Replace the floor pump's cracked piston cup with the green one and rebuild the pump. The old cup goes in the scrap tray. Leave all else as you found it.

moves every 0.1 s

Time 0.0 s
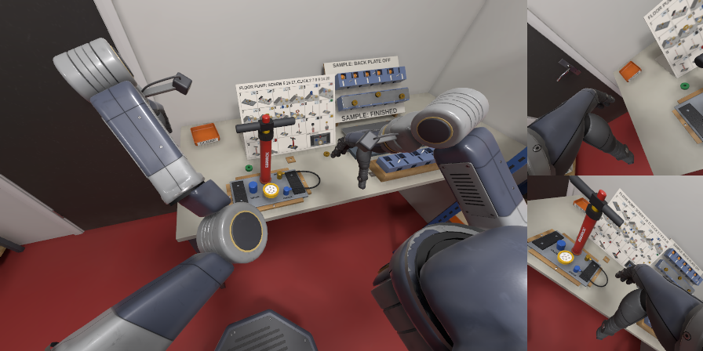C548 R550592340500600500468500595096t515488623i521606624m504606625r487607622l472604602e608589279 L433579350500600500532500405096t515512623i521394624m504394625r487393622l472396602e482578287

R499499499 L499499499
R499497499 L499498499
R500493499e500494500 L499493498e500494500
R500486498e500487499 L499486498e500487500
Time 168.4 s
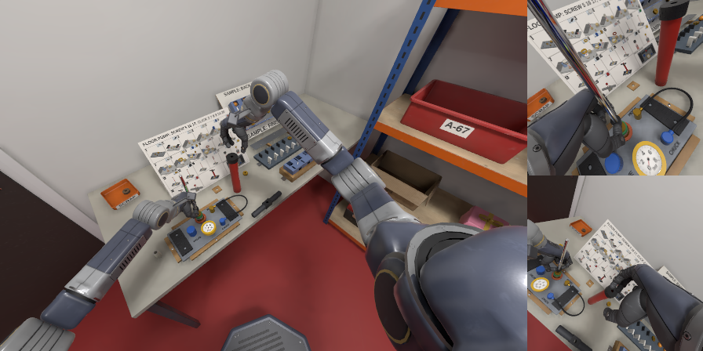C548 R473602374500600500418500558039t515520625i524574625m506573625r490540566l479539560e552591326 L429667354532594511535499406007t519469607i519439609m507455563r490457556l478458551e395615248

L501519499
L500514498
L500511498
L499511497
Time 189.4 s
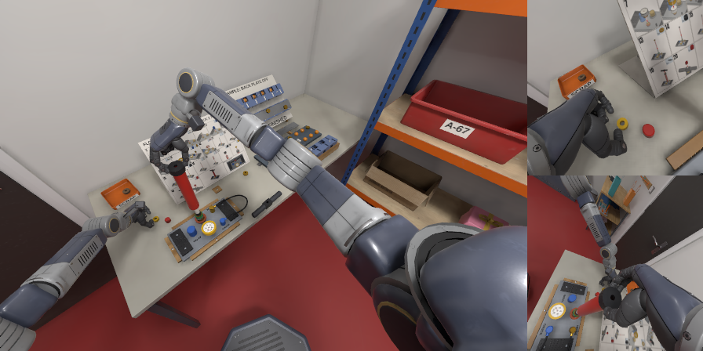C548 R430605354499600499409499459037t516522624i524573625m505573625r490543556l478542550e513576326 L380681354529594518554500416020t517478606i517429607m507457574r490460566l479461560e385605248

R503523500e500511498
R502518498e501508499
R502509498
R502502499
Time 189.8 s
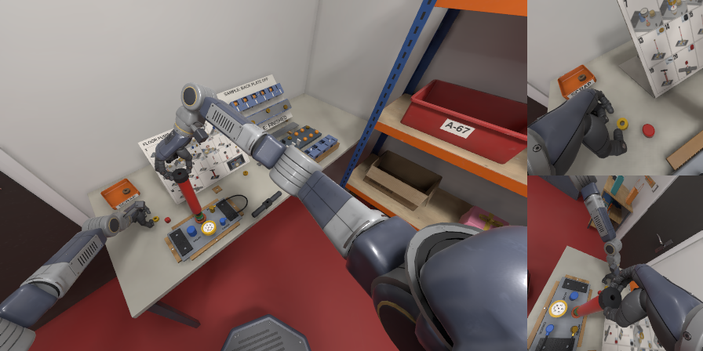C548 R430611353499600500409499458037t516522624i524573625m505573625r490543556l478542550e513581325 L380681354529594518554500416020t517478606i517429607m507457574r490460566l479461560e385605248

hold
hold
hold
hold
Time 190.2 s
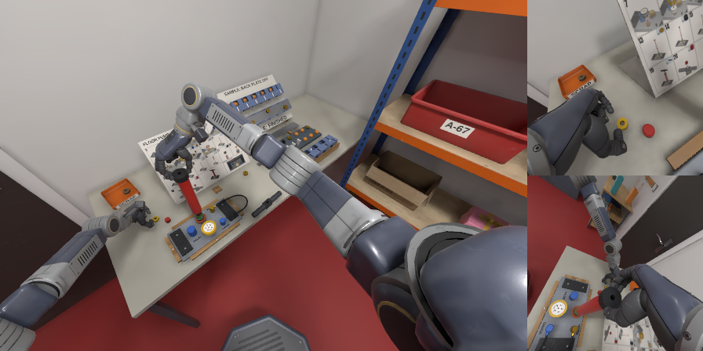C548 R430611354499600500409499458037t516522624i524573625m505573625r490543556l478542550e513581325 L380681354529594518554500416020t517478606i517429607m507457574r490460566l479461560e385605248

hold
hold
hold
R502499499499500500500
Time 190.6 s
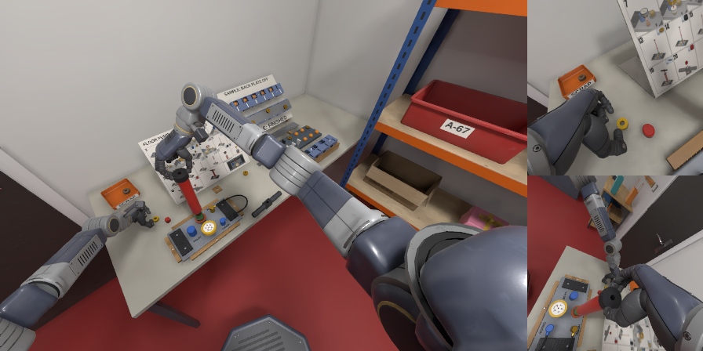C548 R430611354499600499409499459037t516522624i524573625m505573625r490543556l478542550e513581325 L380681354529594518554500416020t517478606i517429607m507457574r490460566l479461560e385605248

R502500499
R502501499499500499500
R502502498499500499500t503536487m501482494
R502503498499500500500
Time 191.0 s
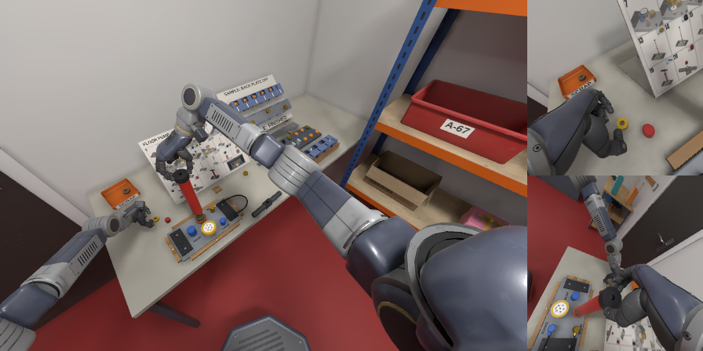C548 R430613354500600498409499458037t515522624i524573625m506573625r490543556l478542550e513580325 L380681354529594518554500416020t517478606i517429607m507457574r490460566l479461560e385605248

R502504499
R502504499
R501505499
R501505499
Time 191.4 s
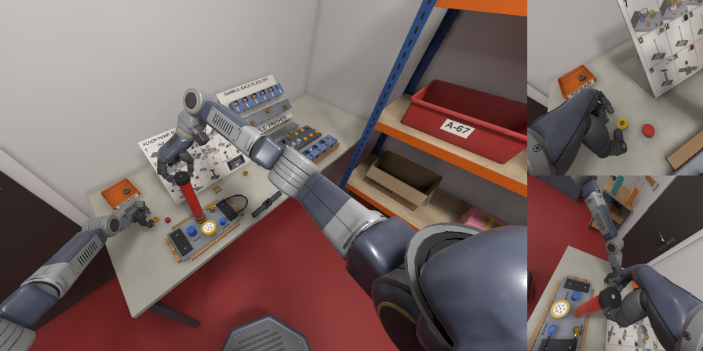C548 R430615354500600497409499459037t515522624i524573625m506573625r490543556l478542550e513581324 L380681354529594518554500416020t517478606i517429607m507457574r490460566l479461560e385605248

R502504498
R502504498
R502504499
R502505500500504500500
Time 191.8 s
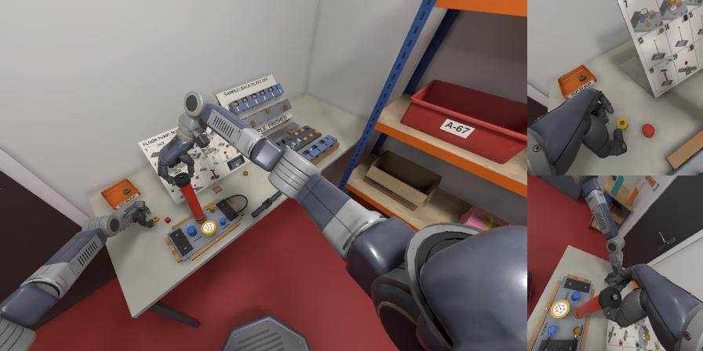C548 R430616354500600497409499459037t515522624i524573625m506573625r490543556l478542550e513582325 L379681354529594518554500416020t517478606i517429607m507457574r490460566l479461560e385605249

R502505500500512500500
R503505500500517499500
R502506500500518499500
R501501499500519501500
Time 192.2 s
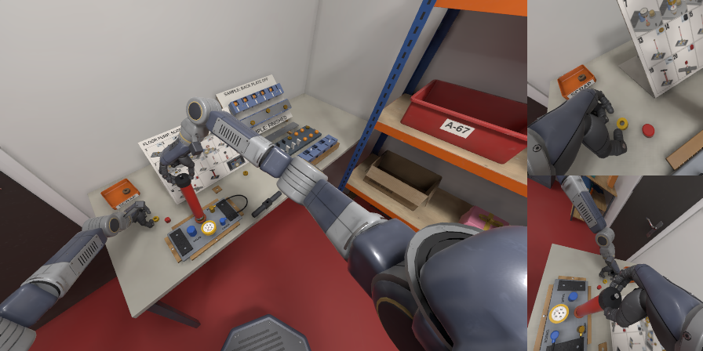C548 R430618354500600498402499482037t515522624i524573625m506573625r490543556l478542550e518588324 L380681354529594518554500416020t517478606i517429607m507457574r490460566l479461560e385605249

R502501498500519500500
R502502498500518500500
R502502499500518500500
R502502500500519500500e509506500
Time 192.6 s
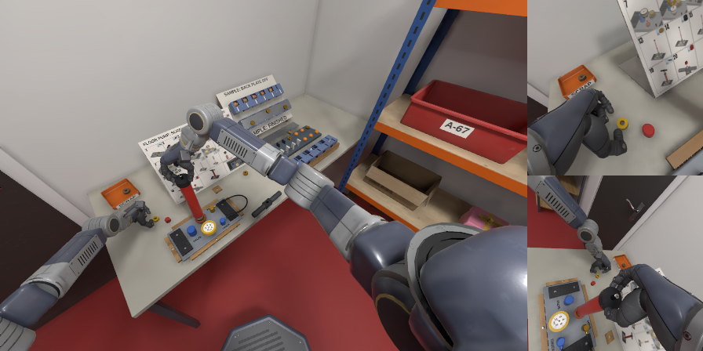C548 R430618354498600498401499510037t515522624i524573625m506573625r490543556l478542550e523593324 L379681354529594518554500416020t517478606i517429607m507457574r490460566l479461560e385605249

R502503499500519500500
R502503499500514500500
R501500499500507500500
hold
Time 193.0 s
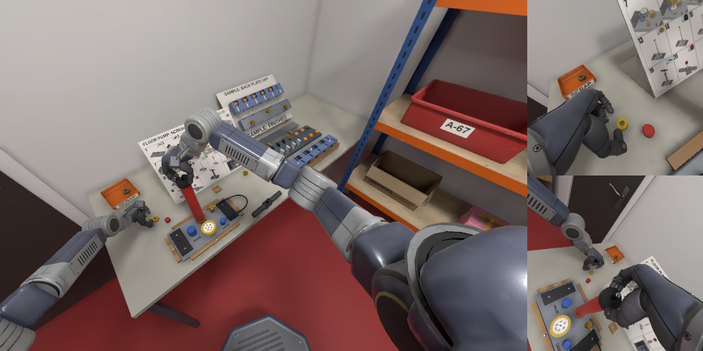C548 R430619353498600498404499527037t515522624i524573625m506573625r490543556l478542550e525595323 L380680354529594518554500416020t517478606i517429607m507457574r490460566l479461560e385605248

hold
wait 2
R502499500
R502501500
R502503500
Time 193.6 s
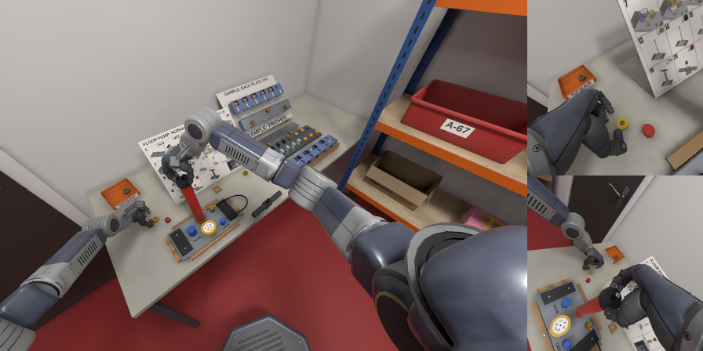C548 R430619354498600498404499527037t515522624i524573625m506573625r490543556l478542550e525595323 L380680354529594518554500416020t517478606i517429607m507457574r490460566l479461560e385605248

R502504500
R501503499
R501503499
R501503499
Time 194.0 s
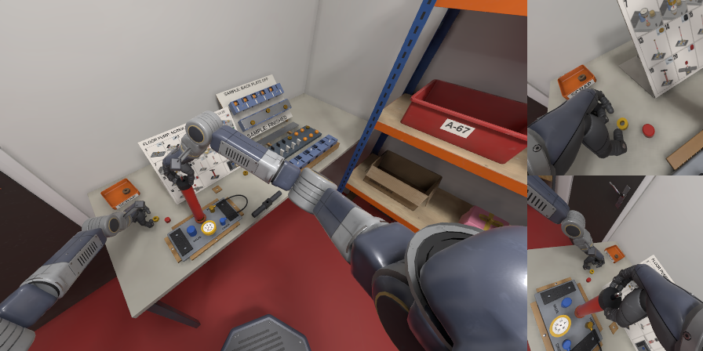C548 R430621354498600498404499527037t515522624i524573625m506573625r490543556l478542550e525596323 L380680354529594518554500416020t517478606i517429607m507457574r490460566l479461560e385605248

R502503499
R502502499500504500500
R502501499500511500500
R502500499500516500500t505535487i496479494
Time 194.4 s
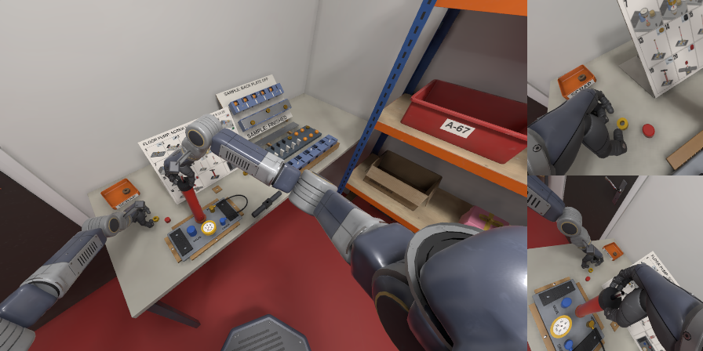C548 R431623354498600498406499534037t515522624i524573625m506573625r490543556l478542550e526597322 L380680354529594518554500416020t517478606i517429607m507457574r490460566l479461560e385605248

R501499499500518500500
R501499499501519500500
R502500498501518500500
R502500498500518500500e496499499
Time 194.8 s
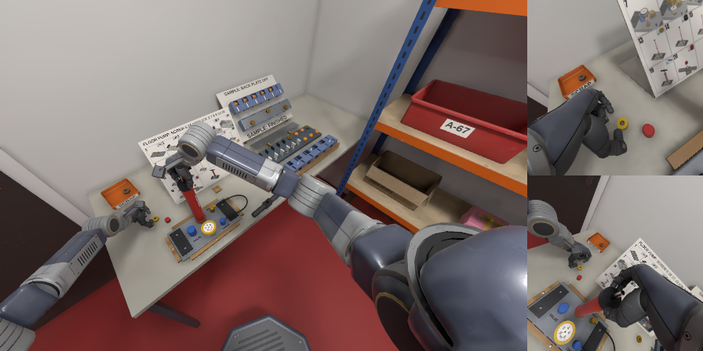C548 R431623354498600499419499559037t516521624i523573625m506573625r490543556l478542550e525599321 L380680354529594518554500416020t517478606i517429607m507457574r490460566l479461560e385605248

R501499499500518500500
R501499500500518500500
R501500499500518500500
R502499499500514500500
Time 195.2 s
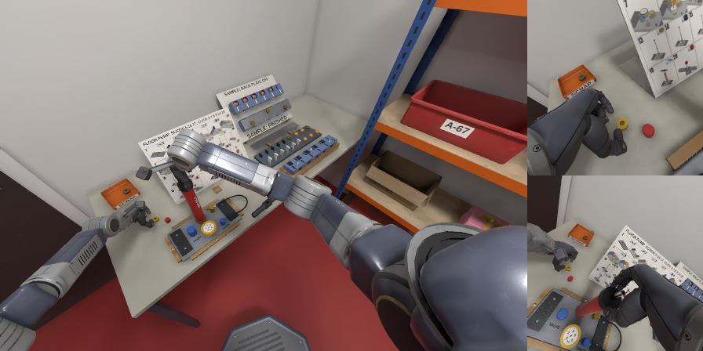C548 R430624354497600499438499579037t516521624i523573625m506573625r490543556l478542550e522599320 L380681354529594518554500416020t517478606i517429607m507457574r490460566l479461560e385605248

R502498499500507500500
hold
Rt502536487i498480494
hold
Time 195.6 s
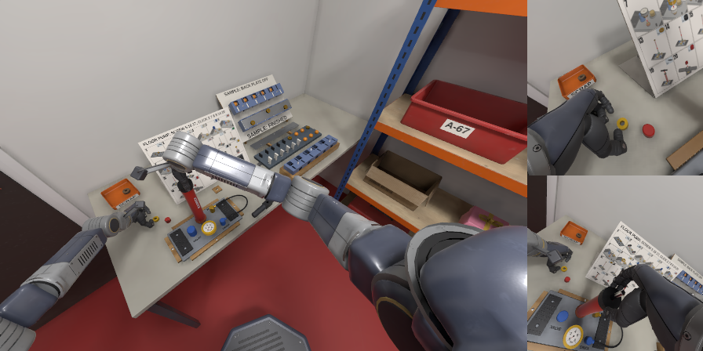C548 R431624354497600499443499582037t516521624i523573625m506573625r490543556l478542550e521599320 L380681354529594518554500416020t517478606i517429607m507457574r490460566l479461560e385605248

R502499499500504500500
R502500499500511500500
R502501499500517500500
R502501500500519499500
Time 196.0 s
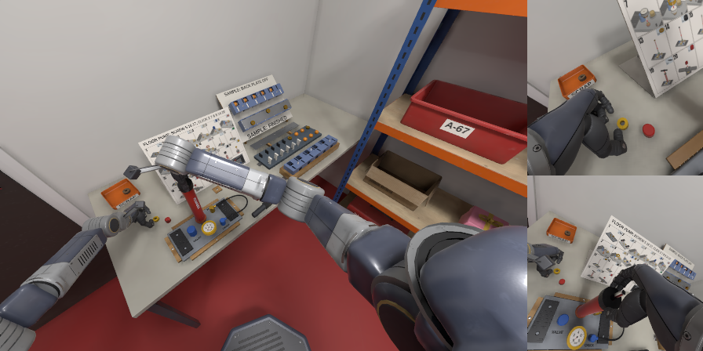C548 R431624354497600500460499591037t515521624i523573625m506573625r490543556l478542550e518599319 L380681354529594518554500416020t517478606i517429607m507457574r490460566l479461560e385605249

R502501500500518499500
R502501500500518500500e487494498
R502500500500519500500
R502500500500519500500
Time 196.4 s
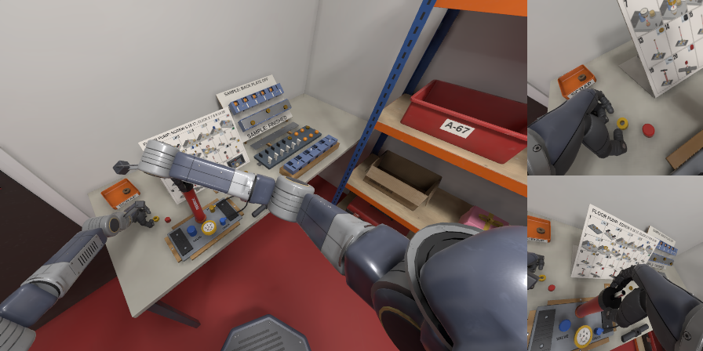C548 R430624354498600501487499599037t515521624i523572625m506573625r490543556l478542550e512596318 L380681354529594518554500416020t517478606i517429607m507457574r490460566l479461560e385605249

R503501500500518500500
R503500500500518500500
R503500500500518500500
R502500500500518500500
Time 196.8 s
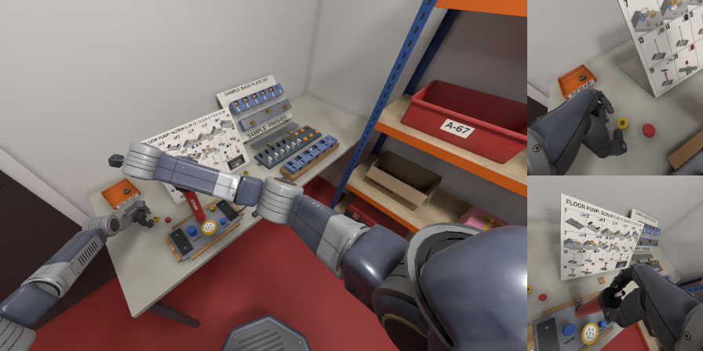C548 R431624354497600501514499599037t515521624i523572625m507572625r490543556l478542550e505594316 L380681354529594518554500416020t517478606i517429607m507457574r490460566l479461560e385605249

R503500500500519499500
R503500500500519499500
R503500500500518500500
R503500500500518500500
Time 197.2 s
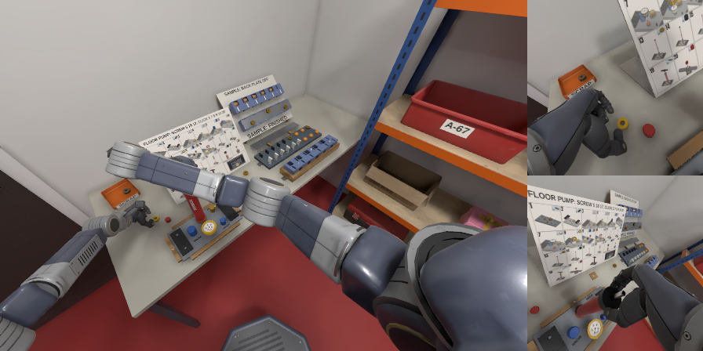C548 R431624354498600502541499591037t515521624i523572625m507572625r490543556l478542550e497590312 L380681354529594518554500416020t517478606i517429607m507457574r490460566l479461560e386605249

R503500501500518500500
R503500501500518500500
R503500500500514500500
R503500500500507500500
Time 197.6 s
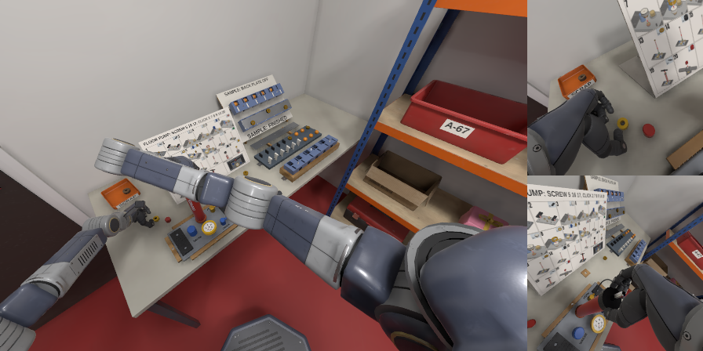C548 R431624354499600502561499580037t515520624i523572625m507572625r490543556l478542550e490584308 L380681354529594518554500416020t517478606i517429607m507457574r490460566l479461560e386605249

hold
hold
R503501500499499499500t502528492i498486497m500487496
R502501501498499499500t501510498i499495499m500496498
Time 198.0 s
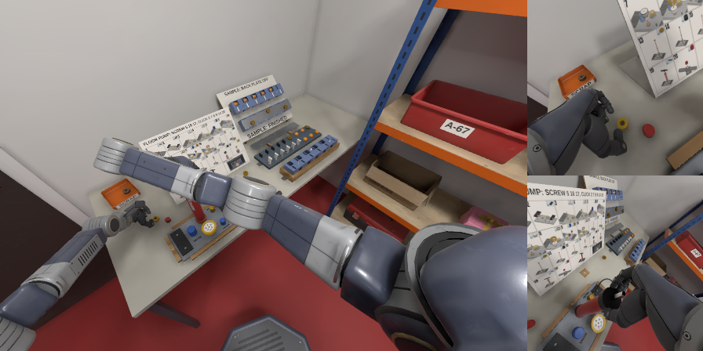C548 R431624354499600501561499579037t515520624i523572625m507572625r490543556l478542550e489583307 L380681354529594518554500416020t517478606i517429607m507457574r490460566l479461560e385605249

R501501500498497499500t500499500i500501500m500501500
R501501500499491500500t500498500i500502500m500502500
R501501500500477501500t500498500i500504500m500503500e523516516
R501501500500464500500t499497500i500504500m500504500
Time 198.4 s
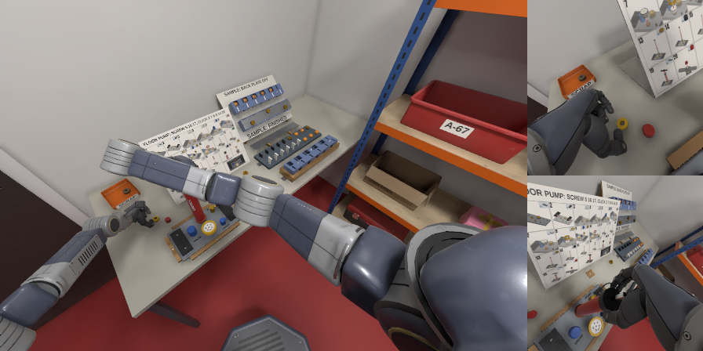C548 R430624354500600500547500588043t515517625i524574625m506574625r490543556l478542550e493586310 L380681354529594518554500416020t517478606i517429607m507457574r490460566l479461560e385605249

R502501499500456500500t500495500i500506500m500507500r500498504l500498504
R502501499500453500500i500503500m500504500r500499503l500499503
R501500498500451501500t500499500r500498507l501498506
R501500498499451501500t500501500m500499500r500500504l501499502e540513513
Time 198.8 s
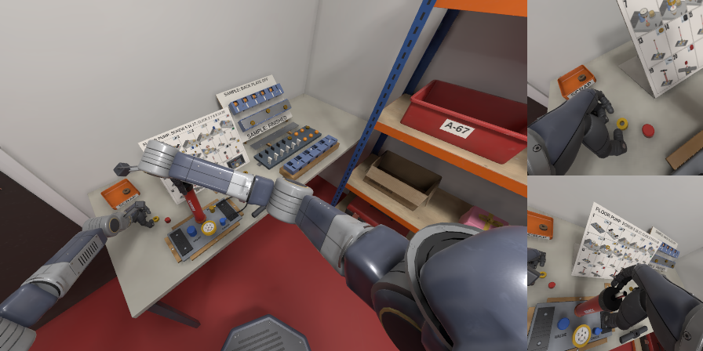C548 R430625354500600500471500596052t515513625i524579625m506580625r490541561l478540555e511597317 L380681354529594518554500416020t517478606i517429607m507457574r490460566l479461560e385605249

R501500498500451500500t500502500r500500504l501498503
R501499499500451501500r500500502l501499503
R501500499499451501500r500500502
R501499500500451501500t500501500r500500502
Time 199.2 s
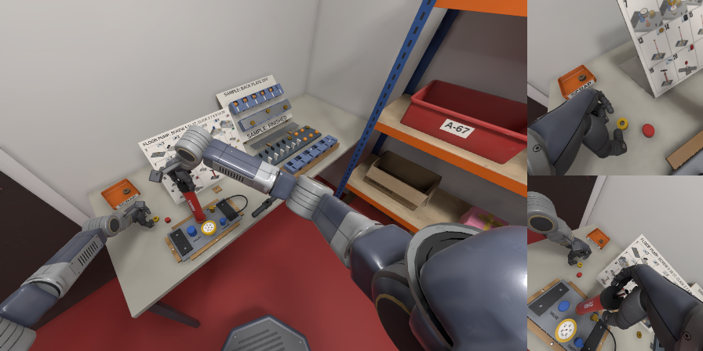C548 R430625353501600500414501551050t515514625i524579625m506579625r490541564l479539558e524599321 L379681354529594518554500416020t517478606i517429607m507457574r490460566l479461560e385605249

R501499500500451501500r500500501l500500501
R501499500499451501500r500499501
R500499499499453501500
R501499499500455501500r500499501
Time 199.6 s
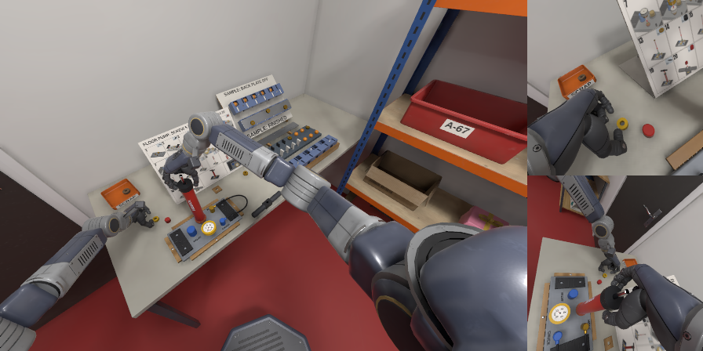C548 R430626354501600500401501489049t515515625i524579625m506579625r490541566l479538559e521593323 L379681354529594518554500416020t517478606i517429607m507457574r490460566l479461560e385605249

R501499498500465501500
R501499498500483501500
hold
hold
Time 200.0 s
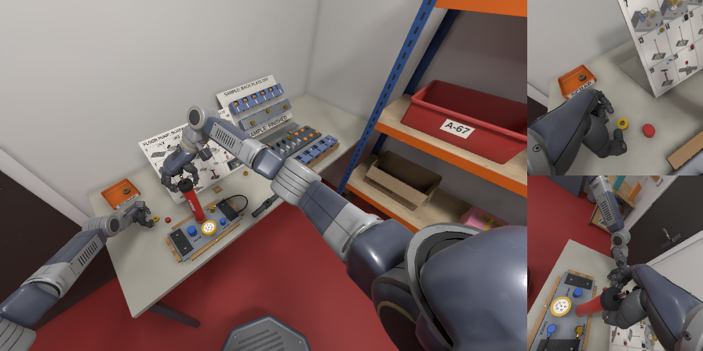C548 R430626353500600500409500459049t515515625i524579625m506579625r490540566l479538559e514587323 L380681354529594518554500416020t517478606i517429607m507457574r490460566l479461560e385605249

hold
hold
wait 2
R501499500
hold
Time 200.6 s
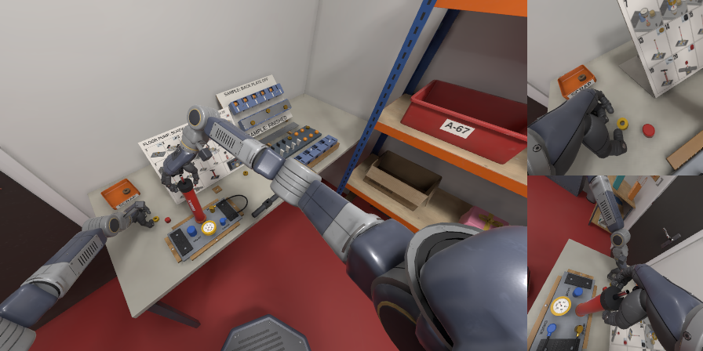C548 R430626354500600500409500459049t515515625i524579625m506579625r490540566l479538559e514587323 L380681354529594518554500416020t517478606i517429607m507457574r490460566l479461560e385605249

hold
hold
R502499498t500505500i500495500m500495500
hold
R502500498500501500500t500505500m500495500
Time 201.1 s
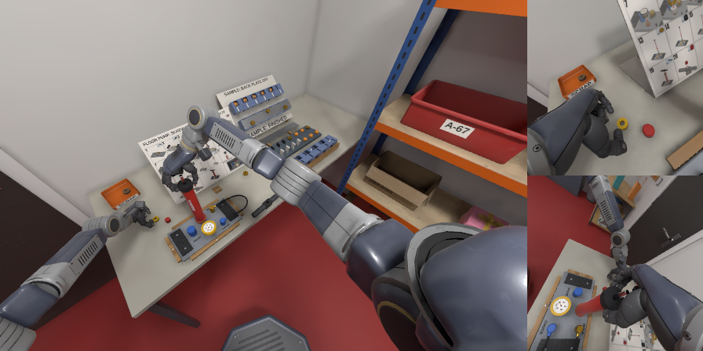C548 R430626353500600500409500459043t515517625i524575625m506575625r490540566l479538559e514587323 L380681354529594518554500416020t517478606i517429607m507457574r490460566l479461560e385605248

R501500499500502500500t500501500i500501500m500499500
R502500499500505500500t501514497i499495499m500494498r500500499l500501499
R502500499500511500500t502527493i499488498m500488496r500500497l501501498e510506502
R502500499500526500500t504536488i498483496m499483494l501500497
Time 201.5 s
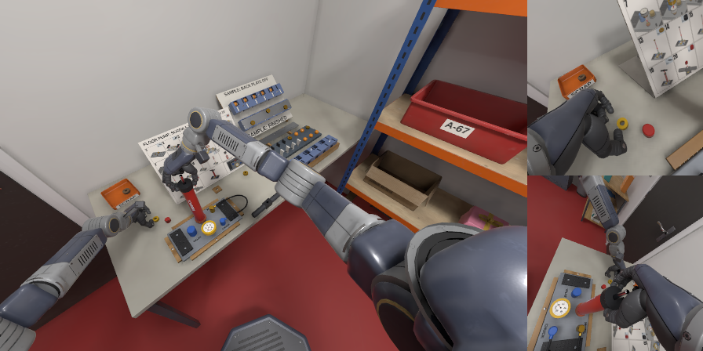C548 R430626354501600500404501472040t515520624i524574625m507575625r490540564l479539558e517589323 L380681354529594518554500416020t517478606i517429607m507457574r490460566l479461560e385605249

R501500499500540500500t504534489r500500497l501501497
R501500499500547501500t503535489i498482496m499482494r500500497
R501500499500548501500t503534489r500500497l500500498
R501500500500548500500r500500497l500500498
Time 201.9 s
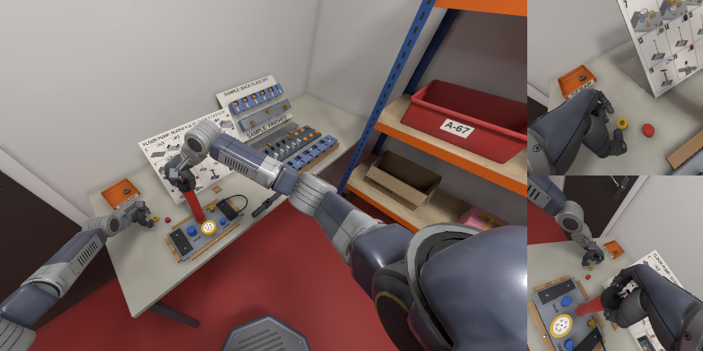C548 R430626354500600500409500540039t515520624i523574625m506574625r490540561l479540555e525598322 L379681354529594518554500416020t517478606i517429607m507457574r490460566l479461560e385605249

R501500500499549500500e490501497
R501500500500549500500r500501497l500501498
R501500500500548500500
R501500500500548500500
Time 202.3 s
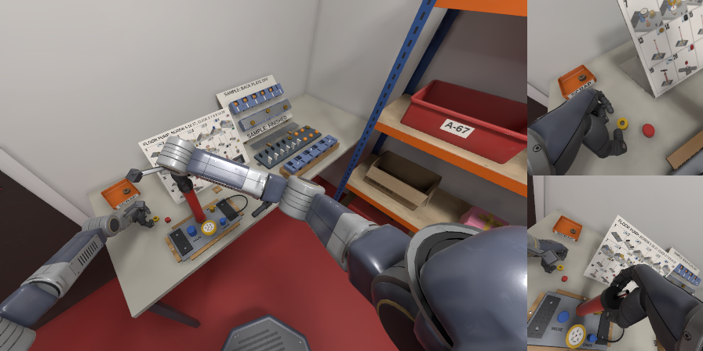C548 R430626354500600499451500587039t515520624i523574625m506574625r490541558l479540553e518598320 L379681354529594518554500416020t517478606i517429607m507457574r490460566l479461560e385605249

R502500500500549500500r500501498l500501498
R502500500500549499500e457481487
R502500500500548499500t503532490i499484497m500484495
R502500500500543500500t502525494i499488498m500487497r499501499
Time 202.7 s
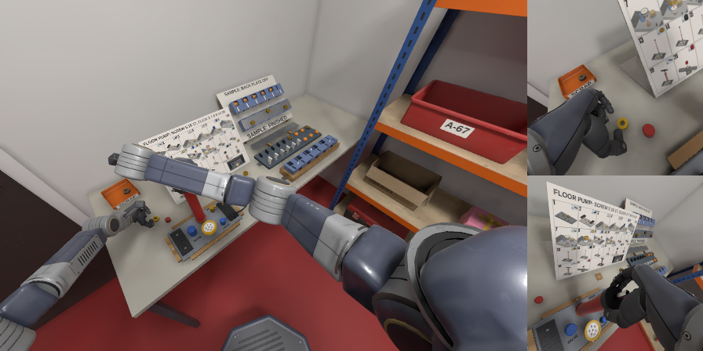C548 R430626354500600499530501595039t515520624i524574625m506574625r490542556l478541551e501591314 L380681354529594518554500416020t517478606i517429607m507457574r490460566l479461560e385605249

R502500500500538500500
R502500500500530500500r500502499
R502501499500516500500t503526493
hold
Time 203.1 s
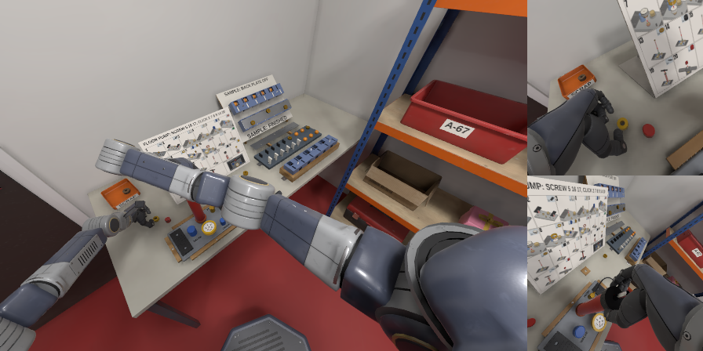C548 R430626354500600500561500579040t514519624i524573625m506574625r490543555l478541551e488582307 L380681354529594518554500416020t517478606i517429607m507457574r490460566l479461560e385605249

R503500499t504528493m499487496
Rt504531491i498486497m499485495
Rt504534489i498484496m499483494
Rt504536488i498483496
Rt502522495i499490498m500490497
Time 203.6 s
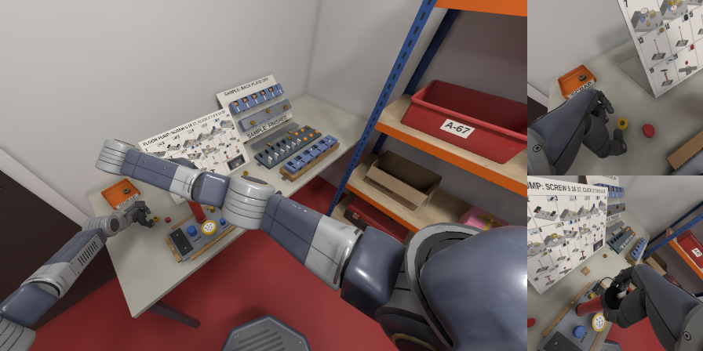C548 R430626354500600500561501579039t515519624i524573625m506574625r490543555l478541551e488582307 L380681354529594518554500416020t517478606i517429607m507457574r490460566l479461560e385605249

R502500499500499500500t500504500i500498500m500498500
R502500499500498500500t500499500i500501500m500501500
R502500499500496500500t500498500i500503500m500503500
R501500499500488500500t500497500i500504500m500504500
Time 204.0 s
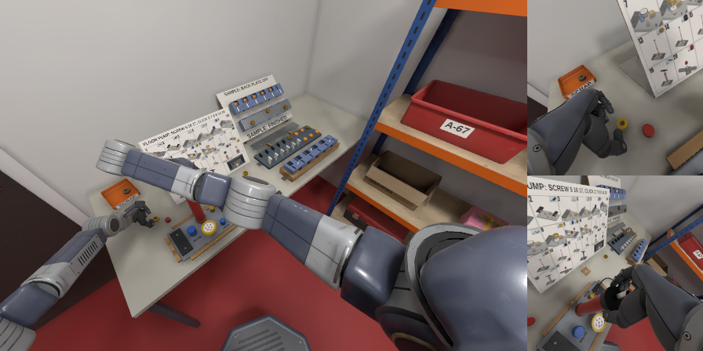C548 R430626354500600499558500581044t516517625i524575625m506575625r490543555l478541551e489583307 L380681354529594518554500416020t517478606i517429607m507457574r490460566l479461560e385605249

R501500499500474500500t500497500i500504500m500504500
R502500500500462501500t500496500m500502500e538524522
R502499499500455501500t500499500i500501500r500499502l500499501
R502499498500452500500r500498506l500498505
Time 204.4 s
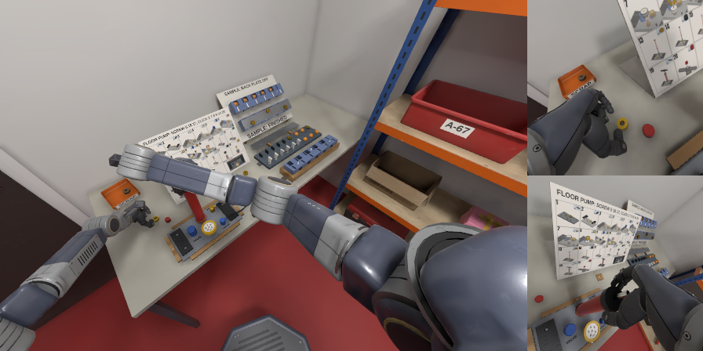C548 R430626354500600499510501599051t516513625i524579625m506579625r490543556l478541551e504593315 L380680354529594518554500416020t517478606i517429607m507457574r490460566l479461560e385604249

R501499499500452500500r500498504l500499504e541515514
R500499499500452501500r500498507l501499506
R500499499500451501500t499501500
R501499499500451501500r500499505l501499504e528503508
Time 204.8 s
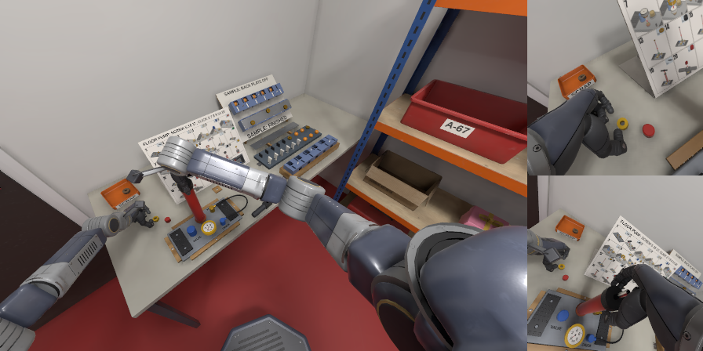C548 R430626353501600500440500580050t516514625i524579625m506579625r490540563l479539557e520599320 L380680354529594518554500416020t517478606i517429607m507457574r490460566l479461560e385604249

R502499499500452501500l500500502
R502498500500452501500
R501499500499453501500
R500499500499454501500
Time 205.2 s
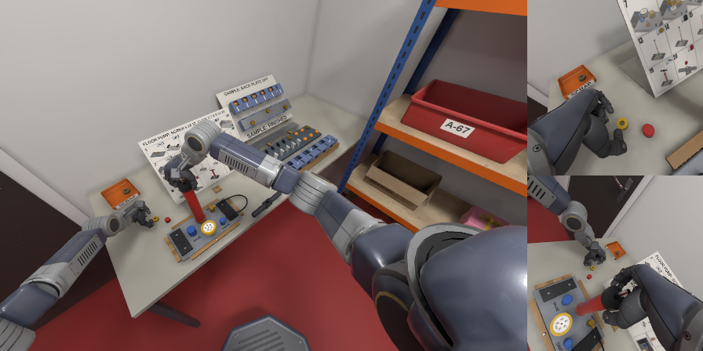C548 R430626353500600500402500520049t515515625i524579625m506579625r490540566l479539559e525597323 L379680354529594518554500416020t517478606i517429607m507457574r490460566l479461560e385605248

R500498500500454501500
R501498500500455500500
R501498498500469500500
R501499498500487501500
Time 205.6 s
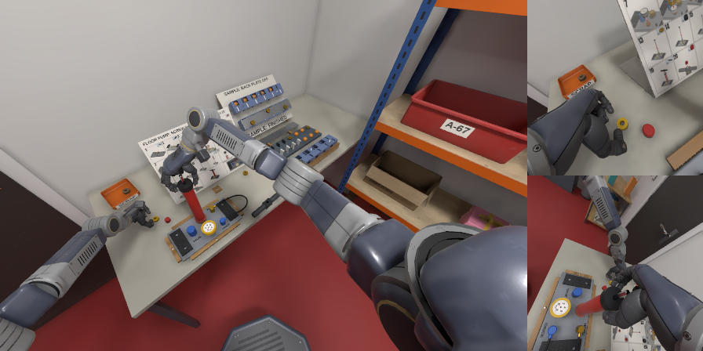C548 R430626353500600500407500464049t515515625i524579625m506579625r490540566l479539559e515587323 L380680354529594518554500416020t517478606i517429607m507457574r490460566l479461560e385605248

hold
R503499499
hold
Rt500502500i500498500m500498500
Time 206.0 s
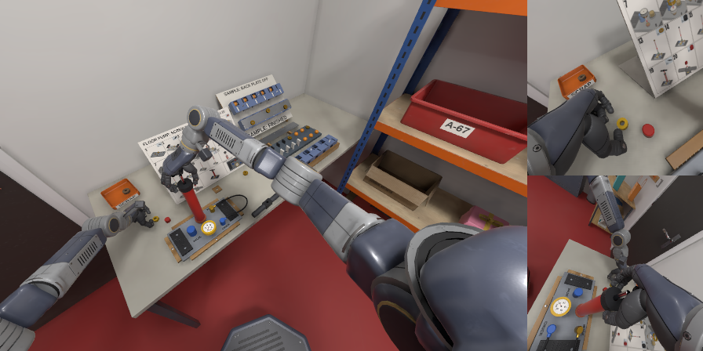C548 R430626353500600500409500459049t515515625i524579625m506579625r490540566l479539559e514587323 L380680354529594518554500416020t517478606i517429607m507457574r490460566l479461560e385605248

Rt500505500i500495500m500495500
hold
R502499500500501500500t500501500i500495500m500495500
R502499500500502500500i500495500m501500500
